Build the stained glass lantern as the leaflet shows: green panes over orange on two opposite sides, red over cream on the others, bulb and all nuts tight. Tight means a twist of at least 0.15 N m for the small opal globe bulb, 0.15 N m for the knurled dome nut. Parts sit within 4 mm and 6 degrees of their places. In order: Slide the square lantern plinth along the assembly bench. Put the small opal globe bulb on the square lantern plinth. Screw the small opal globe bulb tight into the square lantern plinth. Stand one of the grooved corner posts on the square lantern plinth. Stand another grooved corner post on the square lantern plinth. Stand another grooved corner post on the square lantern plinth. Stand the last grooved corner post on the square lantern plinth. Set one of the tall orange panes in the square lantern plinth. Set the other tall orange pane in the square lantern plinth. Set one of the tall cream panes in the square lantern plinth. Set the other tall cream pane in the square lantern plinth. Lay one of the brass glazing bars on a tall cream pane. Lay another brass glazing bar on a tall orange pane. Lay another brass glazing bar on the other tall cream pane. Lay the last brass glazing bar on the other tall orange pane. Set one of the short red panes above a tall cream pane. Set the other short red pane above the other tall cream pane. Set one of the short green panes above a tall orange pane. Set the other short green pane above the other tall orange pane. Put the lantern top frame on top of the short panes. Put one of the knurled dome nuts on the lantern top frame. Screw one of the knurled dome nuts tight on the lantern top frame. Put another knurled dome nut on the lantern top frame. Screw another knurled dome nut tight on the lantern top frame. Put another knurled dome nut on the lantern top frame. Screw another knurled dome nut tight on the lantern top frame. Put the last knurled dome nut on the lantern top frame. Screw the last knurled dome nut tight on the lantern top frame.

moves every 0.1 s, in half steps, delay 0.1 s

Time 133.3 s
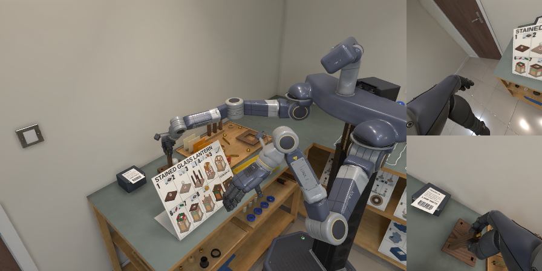C529 R445691543500600500443500582015t516532624i523562625m506562625r490543556l478541550e533635554 L524650409500600500597500526096t515512623i521394624m504394625r487393622l472396602e586662390

hold
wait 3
Rt499513497
hold
hold
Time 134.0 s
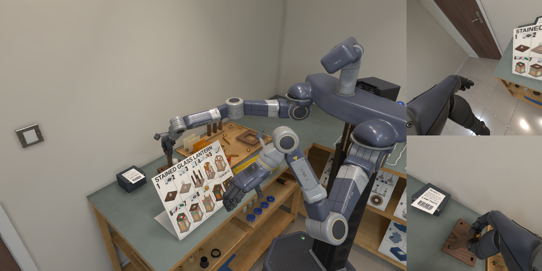C529 R445691543500600500443500582015t516531624i523561625m506562625r490543556l478541550e533635554 L524650409500600500597500526096t515512623i521394624m504394625r487393622l472396602e586662390

hold
R504500499
R503502501
R501506502
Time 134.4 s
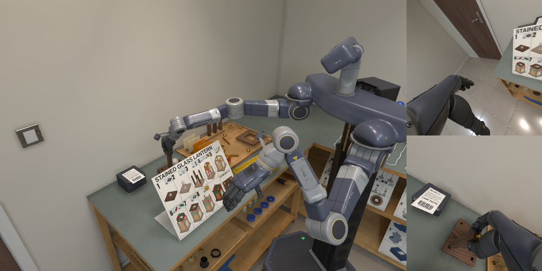C529 R445691543500600500443500582015t515531624i523561625m506562625r490543556l478541550e533635554 L524650409500600500597500526096t515512623i521394624m504394625r487393622l472396602e586662390

R500508500
R503510501
R504510502
R504508499
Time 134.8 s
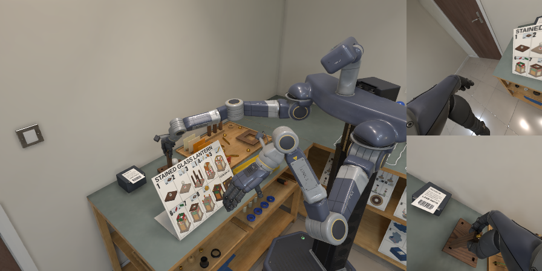C529 R444694543500600500443500582015t515531624i523561625m506562625r490543556l478541550e533636553 L524650409500600500597500526096t515512623i521394624m504394625r487393622l472396602e586662390

R506510498
R505514497500498500500t502514496i500494498m499493497
R501496502500500500500
R501490504
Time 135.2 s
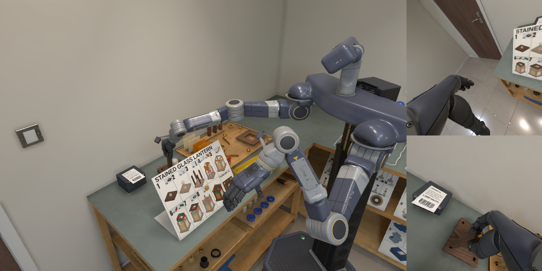C529 R445695543500600500442500582015t514531624i524561625m506562625r490543556l478541550e533637553 L525650409500600500597500526096t515512623i521394624m504394625r487393622l472396602e586662390

hold
hold
hold
hold
hold
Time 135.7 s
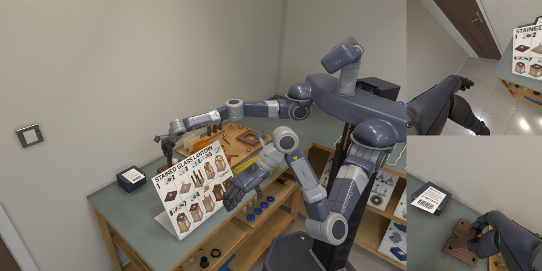C529 R444694543500600500443500582015t514531624i524561625m506562625r490543556l478541550e533637553 L524650409500600500597500526096t515512623i521394624m504394625r487393622l472396602e586662390

R504502499500498500500
R506506498
R506508498
R503506498
R505510497
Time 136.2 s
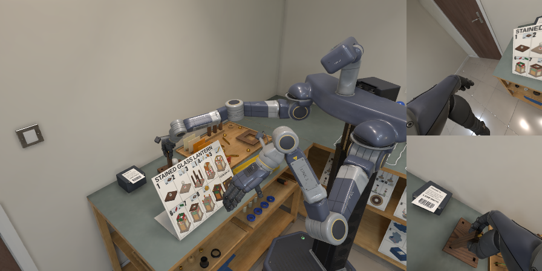C529 R445695543500600500442500582015t514531624i524561625m506562625r490543556l478541550e533637553 L524650409500600500597500526096t515512623i521394624m504394625r487393622l472396602e586662390

R505512497
R504514499
R504512499
hold
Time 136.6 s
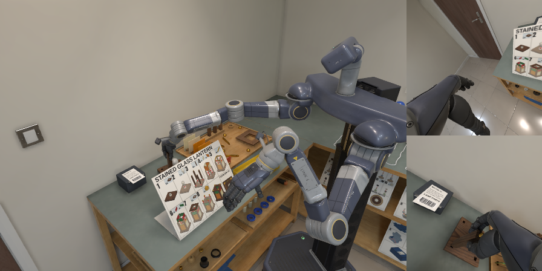C529 R445696542500600500442500582015t515531624i524561625m506561625r490543556l478541550e533638553 L525650409500600500597500526096t515512623i521394624m504394625r487393622l472396602e586662390

hold
Rt502514496m500494498
R503500501t501507498i499497499m500497499
Rt500499500i500501500m500501500
